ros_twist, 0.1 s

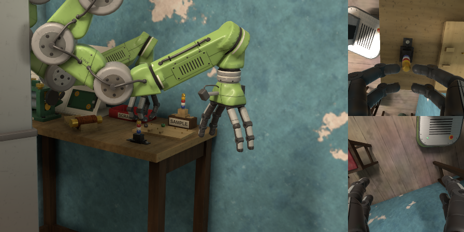R 347 -370 981, 0 0 -100, 0 100 0, 126, tips 18 -74 147, 18 74 147, -18 74 147, -18 -74 147. L 443 146 900, 0 -1 -100, 91 42 0, 18, tips 18 17 130, 18 -17 130, -18 -17 131, -18 17 130. Base. Camera -628 -1428 1395, 59 77 -24, 80 -60 3

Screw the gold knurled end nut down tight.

right_twist: {linear: {x: 0.000, y: 0.000, z: 0.000}, angular: {x: 0.00, y: 0.00, z: 0.00}}
right_gripper: {position: 0.126}
right_thumb: {thumb_x: 0.000, thumb_y: 0.000, thumb_z: 0.000}
right_index: {index_x: 0.000, index_y: 0.000, index_z: 0.000}
right_middle: {middle_x: 0.000, middle_y: 0.000, middle_z: 0.000}
right_ring: {ring_x: 0.000, ring_y: 0.000, ring_z: 0.000}
left_twist: {linear: {x: 0.032, y: 0.028, z: -0.001}, angular: {x: 0.00, y: -0.03, z: 2.19}}
left_gripper: {position: 0.018}
left_thumb: {thumb_x: 0.000, thumb_y: 0.000, thumb_z: 0.000}
left_index: {index_x: 0.000, index_y: 0.000, index_z: 0.000}
left_middle: {middle_x: 0.000, middle_y: 0.000, middle_z: 0.000}
left_ring: {ring_x: 0.000, ring_y: 0.000, ring_z: 0.000}
cmd_vel: {linear: {x: 0.000, y: 0.000}, angular: {z: 0.00}}
